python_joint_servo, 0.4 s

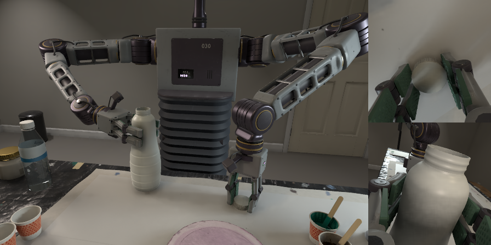R joints 91 70 -115 119 19 24 -126, 516 -93 178, 31 94 -14, 95 -31 -1, 70. L joints 105 39 -126 100 -82 62 30, 558 180 23, 1 -1 -100, -42 -91 0, 43. Torso joints 264. Camera 1095 102 415, -93 -14 -33, -16 99 1
right.servo_j([1.582, 1.230, -2.014, 2.083, 0.329, 0.420, -2.205])
right.gripper.move(0.070)
left.servo_j([1.838, 0.684, -2.198, 1.751, -1.434, 1.080, 0.531])
left.gripper.move(0.043)
torso.move(0.264)

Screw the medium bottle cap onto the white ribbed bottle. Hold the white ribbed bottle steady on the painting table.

right.servo_j([1.585, 1.229, -2.018, 2.083, 0.326, 0.418, -2.200])
right.gripper.move(0.056)
left.servo_j([1.894, 0.706, -2.172, 1.779, -1.398, 1.139, 0.602])
left.gripper.move(0.030)
